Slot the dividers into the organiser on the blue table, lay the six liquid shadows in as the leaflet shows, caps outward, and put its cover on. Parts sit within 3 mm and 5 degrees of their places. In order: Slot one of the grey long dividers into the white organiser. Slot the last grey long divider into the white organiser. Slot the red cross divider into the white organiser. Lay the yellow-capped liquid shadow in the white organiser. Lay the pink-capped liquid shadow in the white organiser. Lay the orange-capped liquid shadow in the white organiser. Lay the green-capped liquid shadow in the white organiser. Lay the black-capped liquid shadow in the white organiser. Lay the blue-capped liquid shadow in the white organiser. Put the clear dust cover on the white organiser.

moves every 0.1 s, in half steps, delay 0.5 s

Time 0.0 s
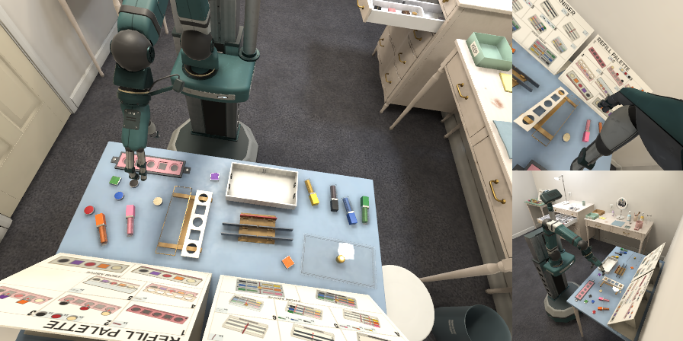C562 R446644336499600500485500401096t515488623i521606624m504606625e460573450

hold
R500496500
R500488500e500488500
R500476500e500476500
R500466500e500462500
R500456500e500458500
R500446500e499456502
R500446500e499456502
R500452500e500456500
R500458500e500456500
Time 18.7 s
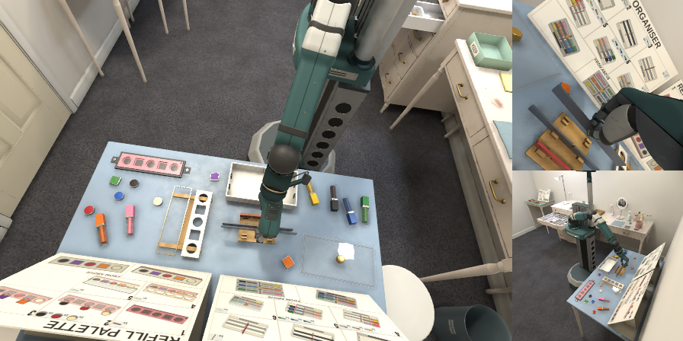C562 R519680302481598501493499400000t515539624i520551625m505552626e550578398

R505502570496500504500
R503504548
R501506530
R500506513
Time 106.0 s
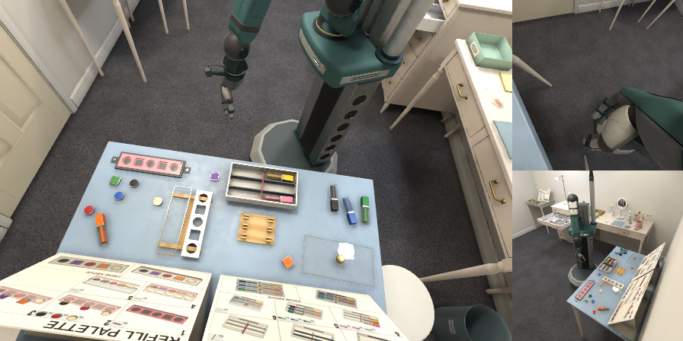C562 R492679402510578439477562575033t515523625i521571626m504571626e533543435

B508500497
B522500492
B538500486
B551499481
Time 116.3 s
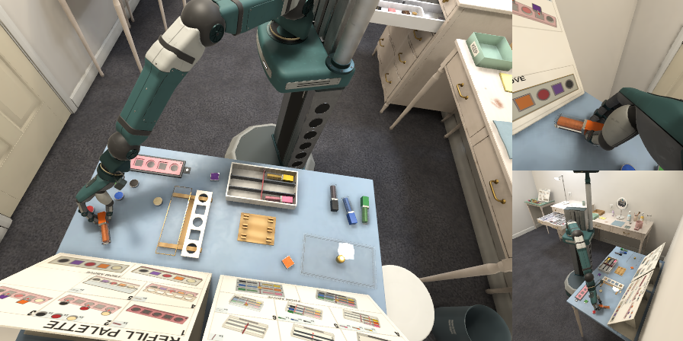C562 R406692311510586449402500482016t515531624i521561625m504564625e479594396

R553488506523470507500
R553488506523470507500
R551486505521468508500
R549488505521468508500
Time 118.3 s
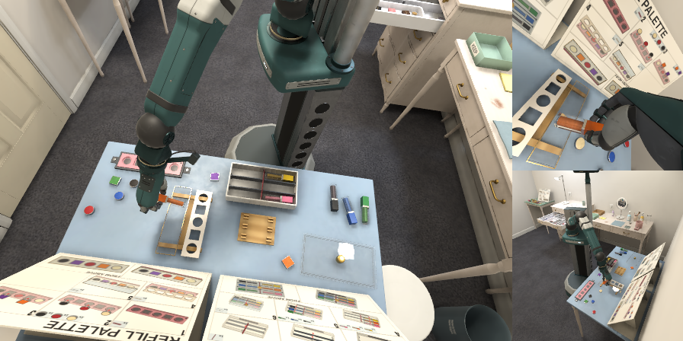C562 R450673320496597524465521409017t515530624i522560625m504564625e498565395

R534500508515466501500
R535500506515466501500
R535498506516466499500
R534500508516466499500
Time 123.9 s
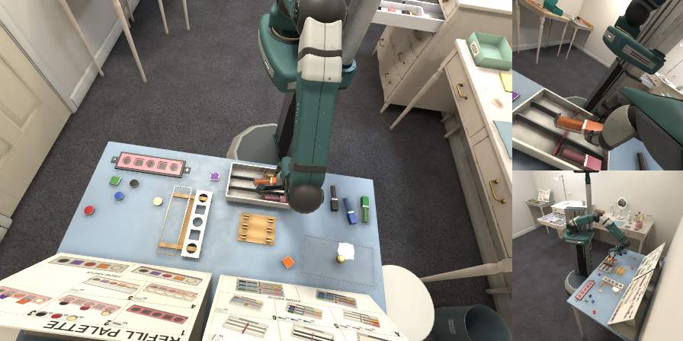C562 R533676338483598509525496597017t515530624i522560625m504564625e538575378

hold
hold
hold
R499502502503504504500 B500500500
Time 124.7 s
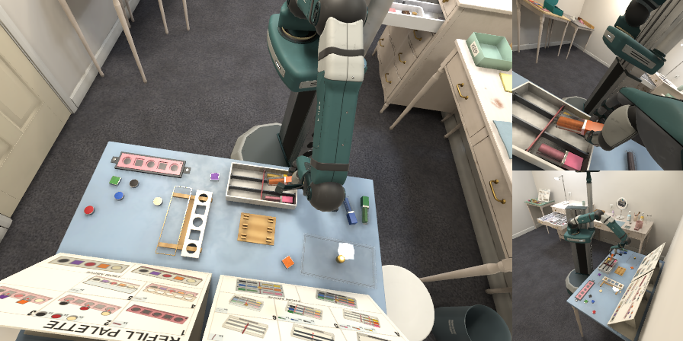C562 R542675338483598508523496597017t515530624i522560625m504564625e547575379

R499502502
hold
hold
hold
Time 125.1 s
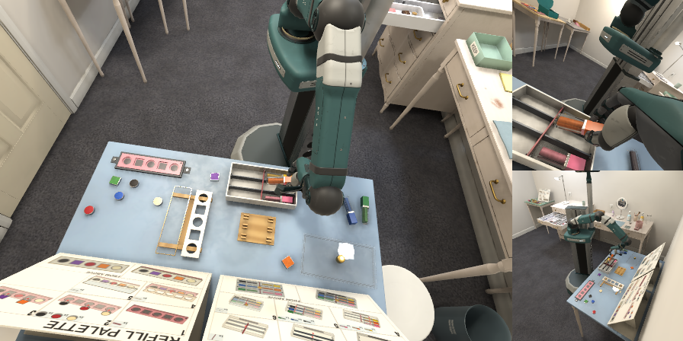C562 R541676339480597512526493596017t515530624i522560625m504564625e547578378

hold
hold
R502518501496500500500
R501536503493502501500
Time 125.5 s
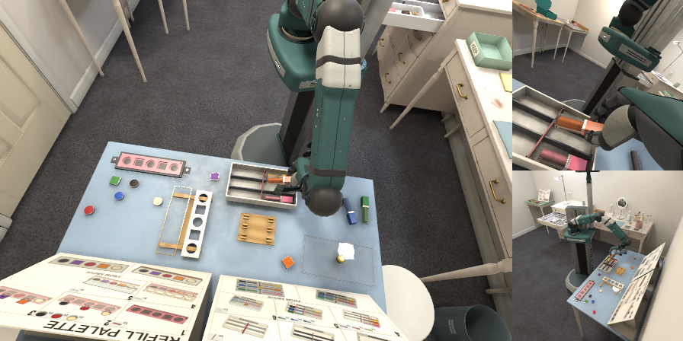C562 R541677339480597513527493596017t515530624i522560625m504564625e547579377

R500546504493502501500
R499542502493502501500t501509498i499494498m501497499
R497536501t500508498
R496526503m500498499
R497514501
Rt501506499i500496499m500499500
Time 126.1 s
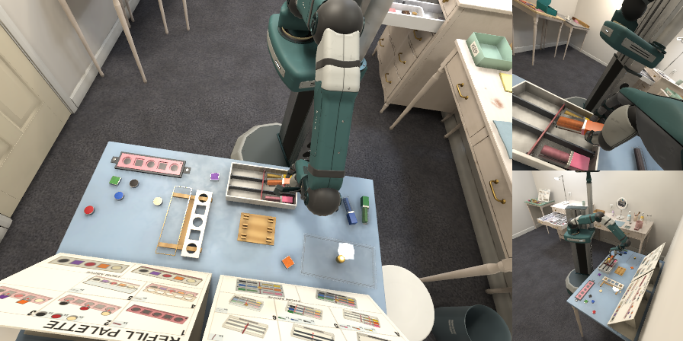C562 R541682339479597510527496596017t515530624i522560625m504564625e547580377

R500500500t500502500i500499500
Rt500499500i500501500m500501500
Rt500497500i500503500m500503500
Rt500496500i500504500m500505500
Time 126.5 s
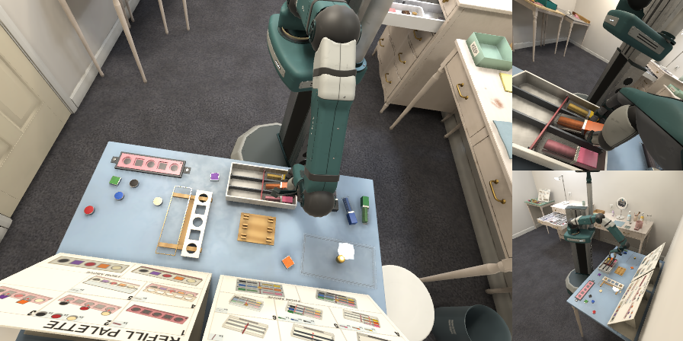C562 R541688339479597508528498596016t515530624i521560625m504564625e547583376

Rm500503500
Ri500504500
Ri500503500
Ri500503500
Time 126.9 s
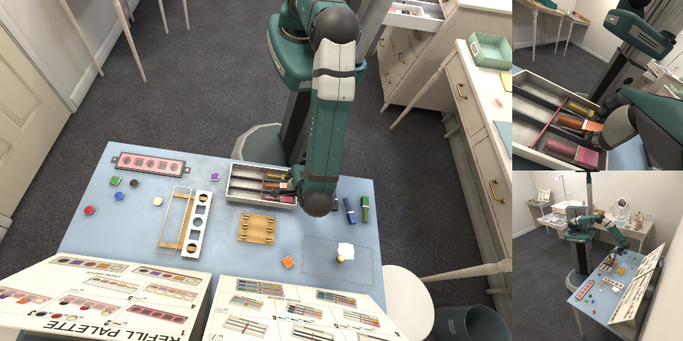C562 R540689339479597508528498596019t515529625i521562625m504564625e547583376

hold
hold
hold
R505480503496502503500
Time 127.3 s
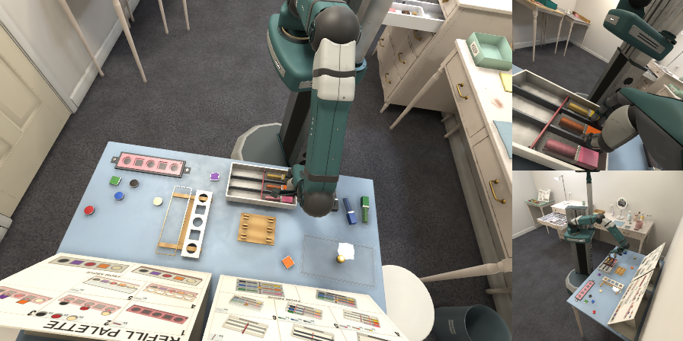C562 R540689339479597508528498596026t515526625i521566626m504568625e547583376

R513460506493504505500t500497500i500502500m500503500
R528460512487510513500
R540476518482514518500
R548490520478516518500
R547494522476518517500
R546496521474520516500
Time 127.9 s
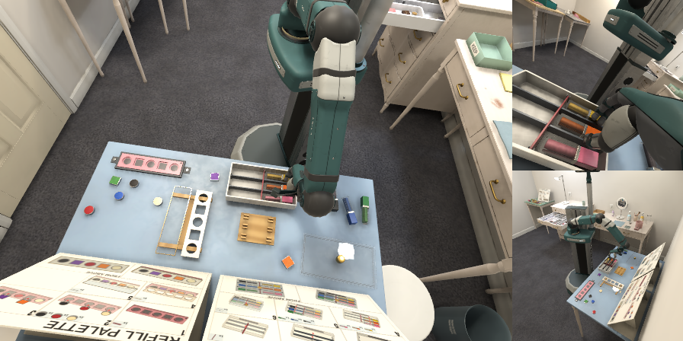C562 R541688339479597507528499596028t515525625i521568626m504568625e547582376

R546498521475522514500
R546498521476522512500
R546498521475522510500
R544496520474522507500
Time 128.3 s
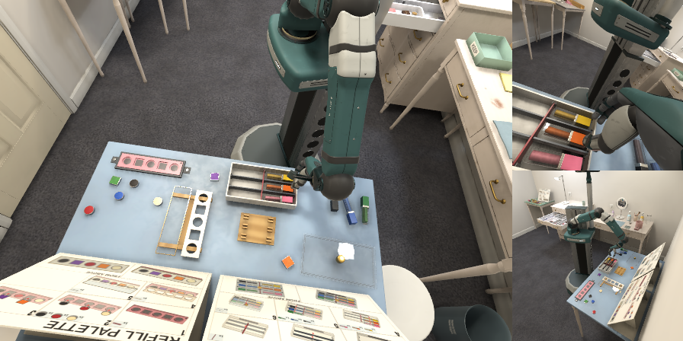C562 R548682342468595498536514592033t514523625i521570626m504571625e553570381

R544496520475524505500
R544496520474524503500
R544498520475524501500
R545498518476524499500
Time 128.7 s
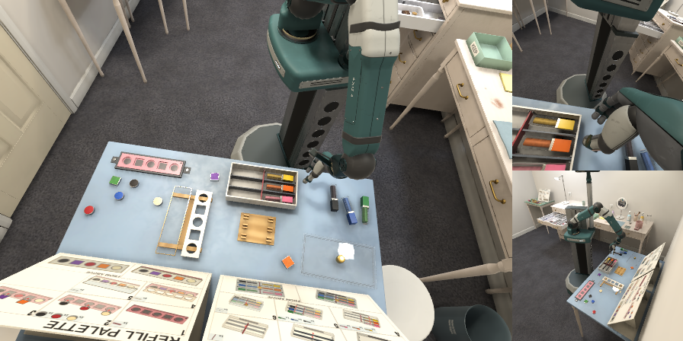C562 R558681346457589487546534582033t514523625i521570626m504571625e560562387

R543498517477524497500
R539498515479522496500
R533496514482520495500
R526496511487516496500
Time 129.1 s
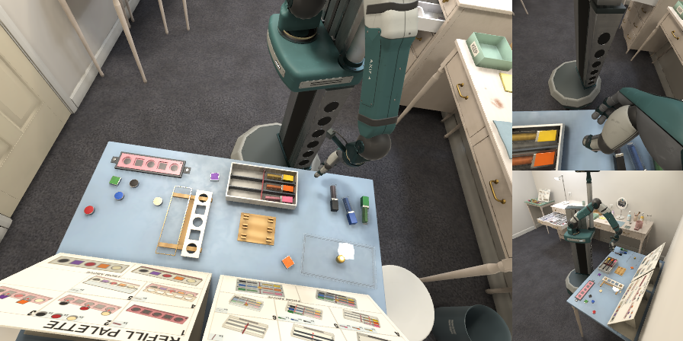C562 R567680349450584480555549568033t514523625i521570626m504571625e565555394

R521498508490512497500
R511500505495506497500
R504500502
hold
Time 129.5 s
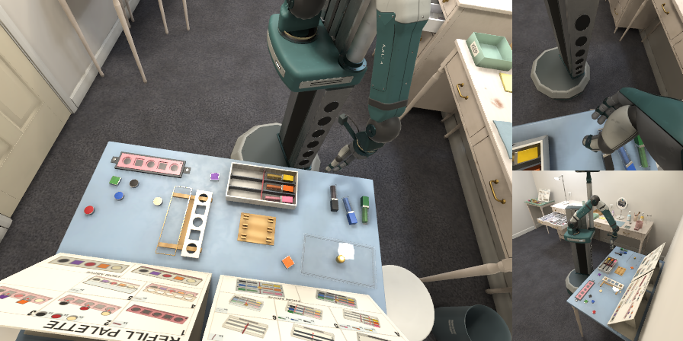C562 R577680353446580475567559546033t514523625i521570626m504571625e569550400

hold
B502500503
B508500512
B517500525
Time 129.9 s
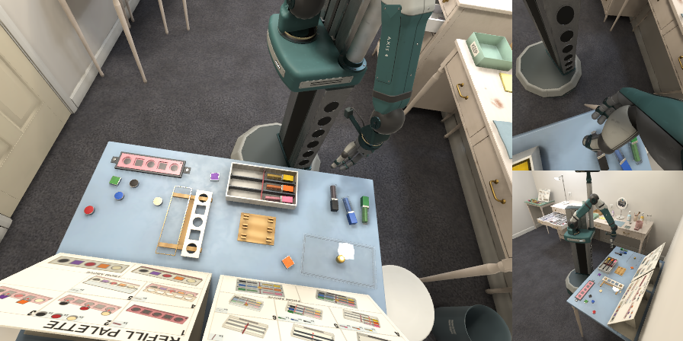C562 R581680354446580474572560535033t514523625i521570626m504571625e571548402

R500500500 B527501538
B535502550
B542502560
B548503567
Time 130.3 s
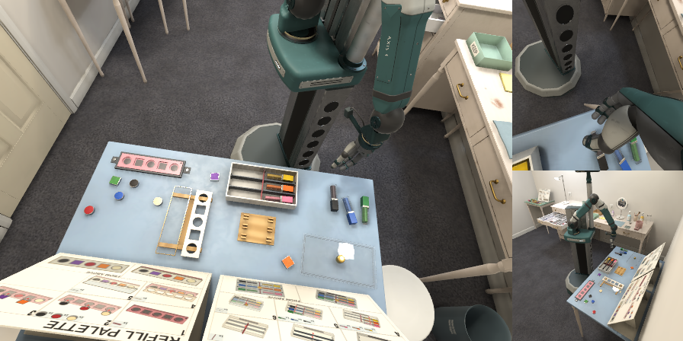C562 R582680354446580473572560535033t514523625i521570626m504571625e570548402

R500500500 B553503575
B555504579
B557504581
B556504581
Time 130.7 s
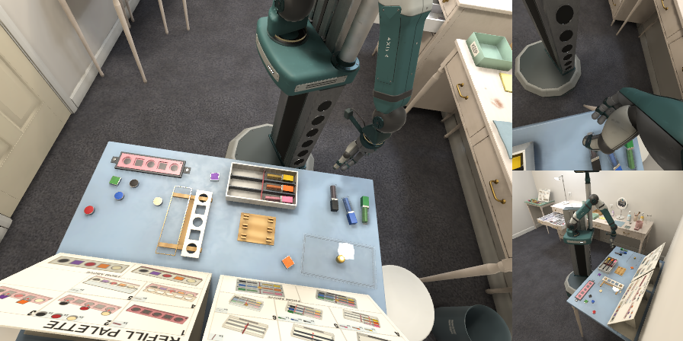C562 R583680354449580468568560542033t514523625i521570626m504571625e567548401

B555504578
B551504573
B546503564
B539502554
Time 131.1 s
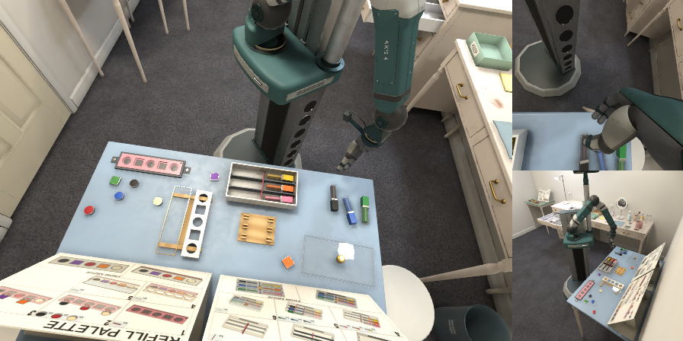C562 R585680354458580457556560557033t514523625i521570626m504571625e560548396

B531502543
B523501533
R500498500 B513501518
hold
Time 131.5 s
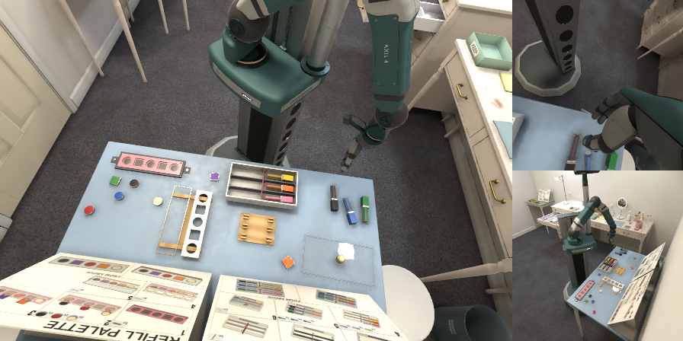C562 R587680354469580449542560568033t514523625i521570626m504571625e553548390

R498500499
hold
hold
hold
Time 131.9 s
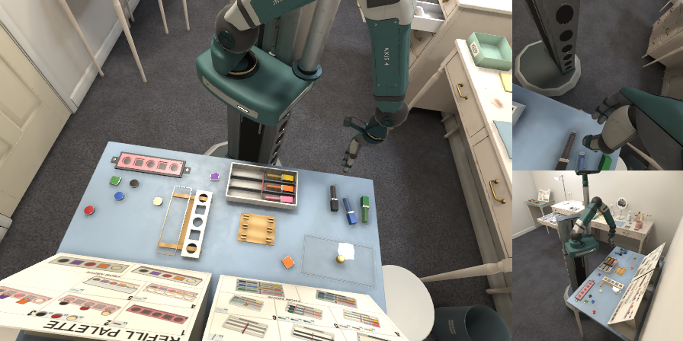C562 R588680354475580445534560572033t514523625i521570626m504571625e550548385

R504500496497508496500 B500500500
R509498491497516492500
R514498485495524488500
R516498481494528486500
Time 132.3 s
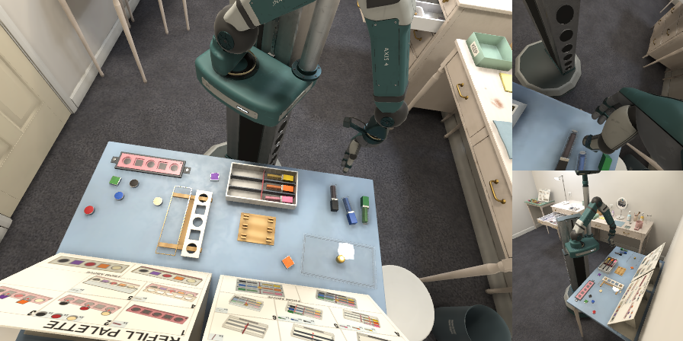C562 R588680354475580445534560572033t514523625i521570626m504571625e549548384

R518498482495532484500
R518498482496532482500
R519498480496532482500
R517498479496532482500
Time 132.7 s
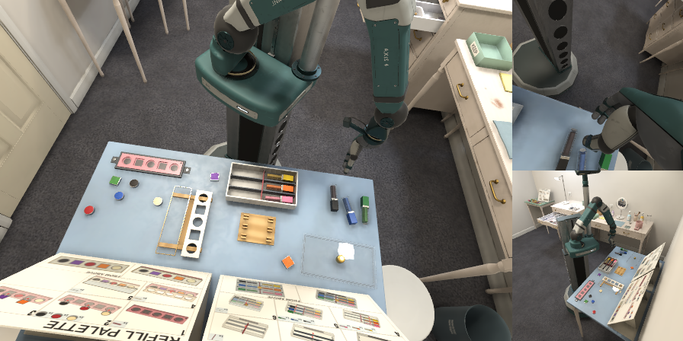C562 R589679352473580446541560568033t514523625i521570626m504571625e549548384

R517498479496532480500
R516496481496530480500
R516496481498530481500
R517498479498530481500
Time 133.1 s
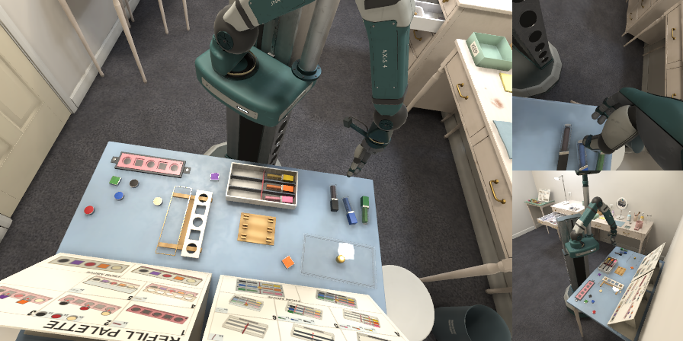C562 R592679349471581449562557555033t514523625i521570626m504571625e548548383

R517498479499530479500
R517498479499530479500
R516498481499530479500
R516498481502530479500
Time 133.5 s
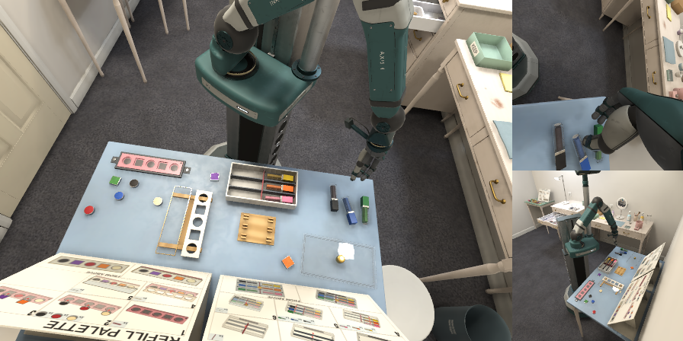C562 R596679345470583453577550539033t514523625i521570626m504571625e547548382

R517498479502530479500
R515496479500528478500
R515496479501528476500
R514498480503528477500
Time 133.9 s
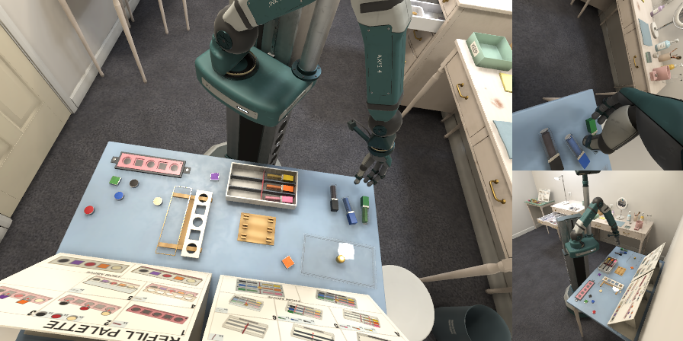C562 R600678340473587459591537518033t514523625i521570626m504571625e546548380

R516498481505526478500
R513498482504524479500
R510498485503520481500
R508500488501516485500
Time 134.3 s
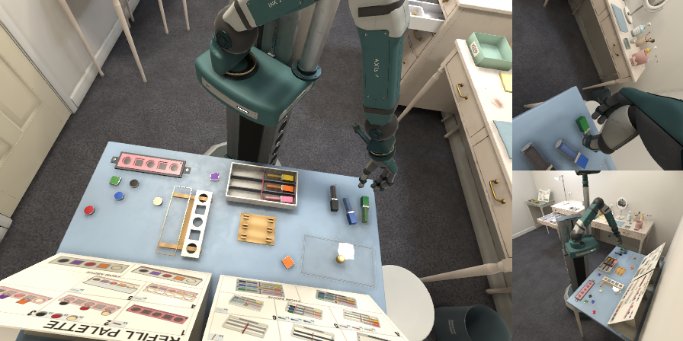C562 R603678337478591465597524501033t514523625i521570626m504571625e546549379

R506500492501510489500
R504500493502508492500
R502498496
hold
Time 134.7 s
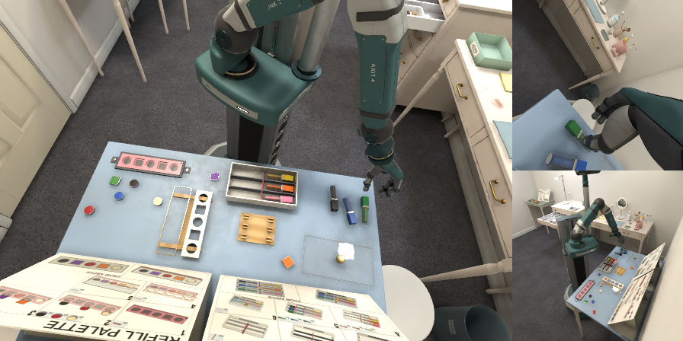C562 R606678333487595471598507481033t514523625i521570626m504571625e546550377

hold
hold
hold
R498524499i500501500
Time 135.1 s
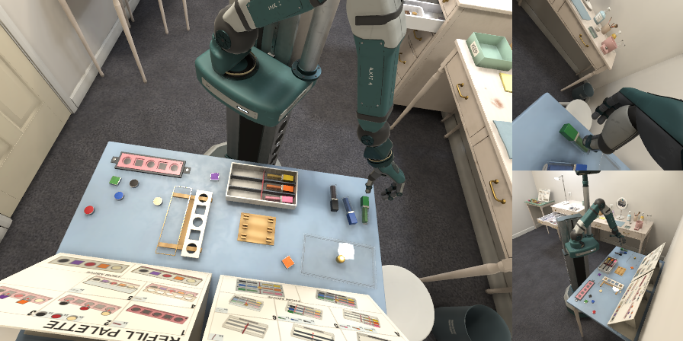C562 R608678331492596473596500473033t514523625i521570626m504571625e546551376

R498550499
R498568499
R498568499498498499500
R497558501
R499542502
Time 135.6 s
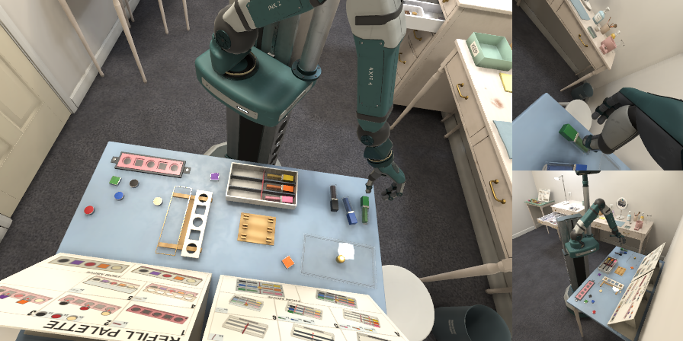C562 R608678331492596473596500473033t514523625i521570626m504571625e546551376

R500522500500500500500
R499508502
hold
hold
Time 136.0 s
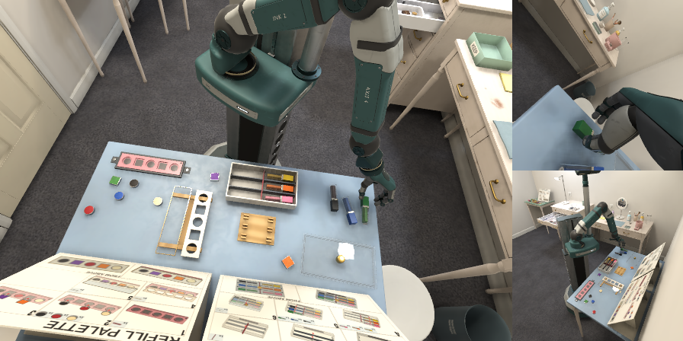C562 R607691331492596472597500474034t514522625i521571626m504571625e552559372

Rt501506500i500494500m500495500
hold
Rt500506500i500494500m500495500
Rt500505500i500494500m500495500
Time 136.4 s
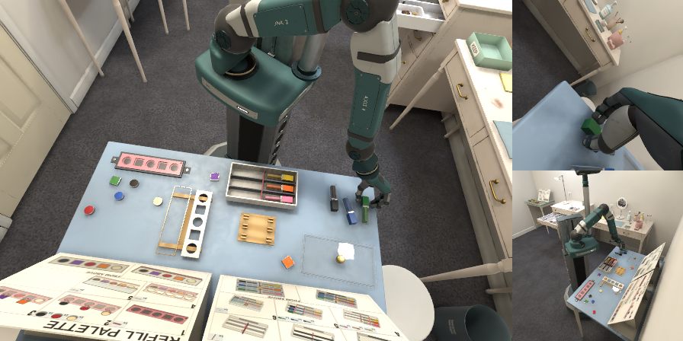C562 R607695331492596472597500474034t514522625i521571626m504571625e554563370

Rt500505500i500494500m500495500
Rt500505500i500494500m500495500
Rt500503499i500498499m500499499
Rt501507498i500496498m500499499
Rt501511496i500494497m500498498
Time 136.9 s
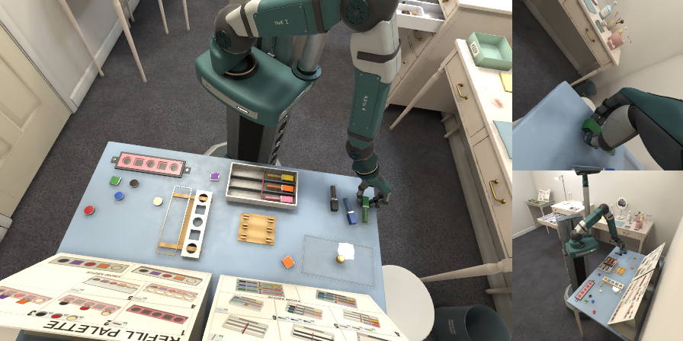C562 R607695331492596472597500474024t515527625i521566626m504567625e554563370

Rt501511497i499493498m500497499
Rt501511497i499492498m500496499
hold
hold
hold
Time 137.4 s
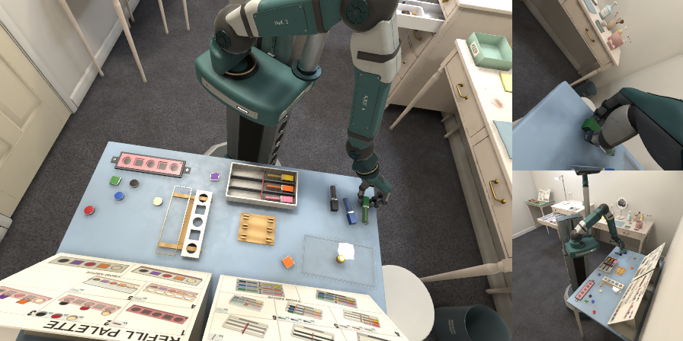C562 R607695331492596472597500474017t515530625i521562626m504563625e554563370

R500472500
R498442499
R487428500498494508500
R470434501496488516500
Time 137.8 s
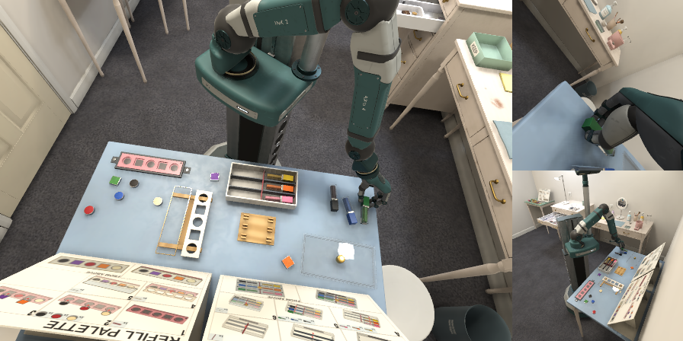C562 R607695331492596472597500474016t515531624i521561626m504563625e554563370

R459456502497482523500
R450478502497478528500
R445494502498474530500
R444496501498474530500
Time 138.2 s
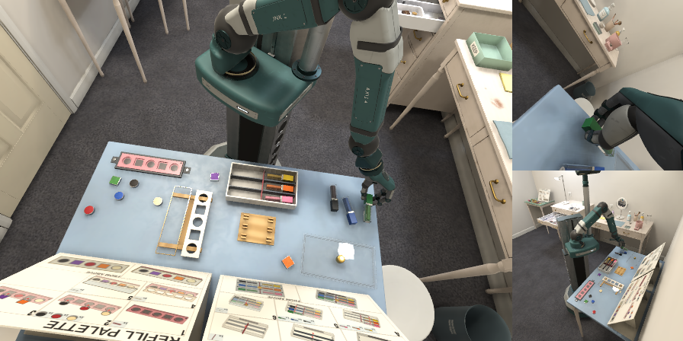C562 R607690331492596472597500474016t515531624i521561626m504563625e552559372

R443496503499474529500
R442496500502472528500
R442496500502472528500
R442496500504472527500
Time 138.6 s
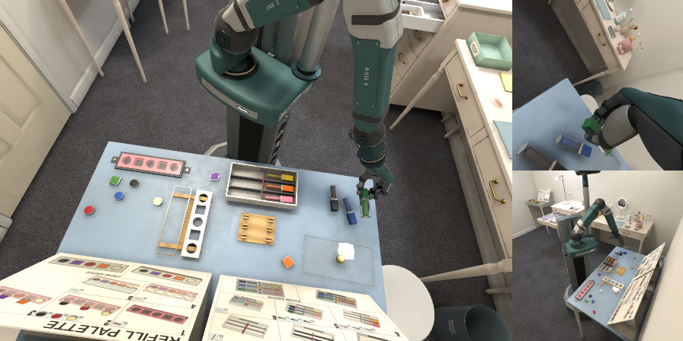C562 R600680331482593468598514485016t515531624i521561626m504563625e545550375

R439496501504472527500
R437496500507472526500
R437496500508470524500
R437496500511470523500
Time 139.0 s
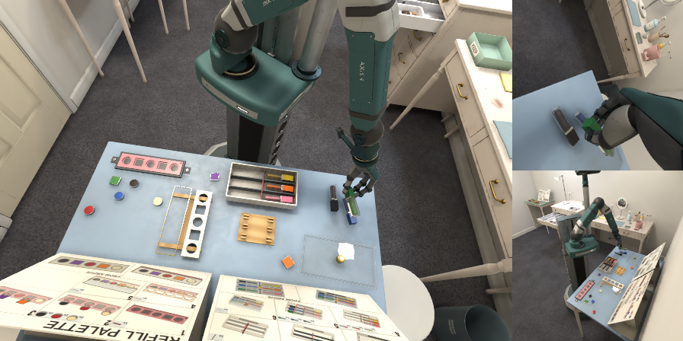C562 R588679332470588463594533504016t515531624i521561626m504563625e541547376

R436496499511470523500
R436494499513472522500
R435494501514472521500
R433494500517472520500
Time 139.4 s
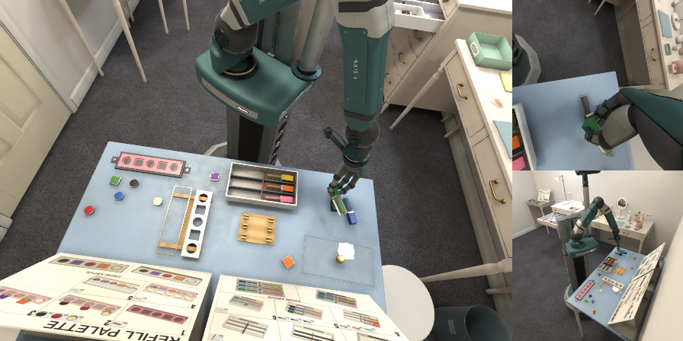C562 R574678332462583459582551526016t515531624i521561626m504563625e538545375

R431494499520470519500t500510497
R431494499521472515500
R430494501522472513500
R430494501525474513500
